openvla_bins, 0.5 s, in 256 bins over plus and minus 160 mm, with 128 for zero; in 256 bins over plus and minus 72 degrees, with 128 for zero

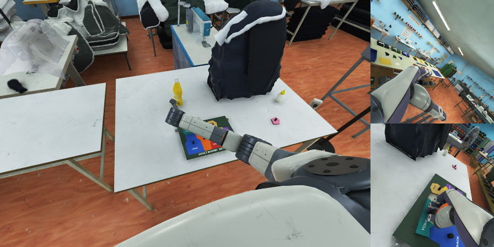R 42 28 830, -6 48 88, 95 -26 20, 1, tips 15 39 124, 24 55 125, 6 55 125, -10 43 56, -22 42 51. L -659 194 -55, -98 16 6, -7 -71 70, 96, tips 15 12 123, 21 -106 124, 4 -106 125, -13 -107 122, -28 -104 102. Head -24 52. Camera 710, 0 -61 -79

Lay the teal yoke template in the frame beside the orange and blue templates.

128 130 130 120 131 126 0 127 128 128 128 128 128 128 128 128 128 128 128 128 128 128 128 128 128 128 128 128 255 128 128 128 128 128 128 128 128 128 128 128 128 128 128 128 128 128
